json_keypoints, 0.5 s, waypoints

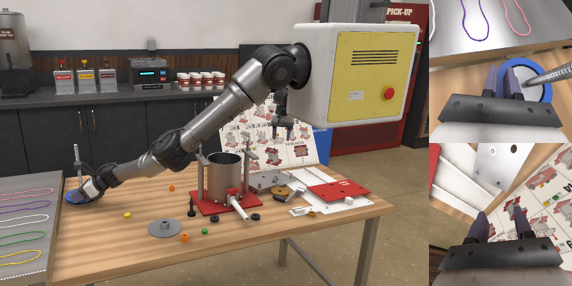R 411 -50 188, 1 0 -100, 61 79 1, 48. L 415 811 43, 30 81 -51, 94 -35 -1, 16. Base. Camera -780 709 631, 89 -33 -33, -35 -94 1
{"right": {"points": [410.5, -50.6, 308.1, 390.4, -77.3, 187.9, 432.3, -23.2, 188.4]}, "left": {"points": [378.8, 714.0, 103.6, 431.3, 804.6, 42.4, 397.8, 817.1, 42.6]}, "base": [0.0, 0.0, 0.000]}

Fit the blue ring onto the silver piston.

{"right": {"points": [410.5, -50.8, 308.3, 390.5, -77.4, 188.0, 432.3, -23.3, 188.5]}, "left": {"points": [378.3, 712.9, 105.2, 437.7, 800.9, 43.8, 390.3, 818.6, 44.2]}}
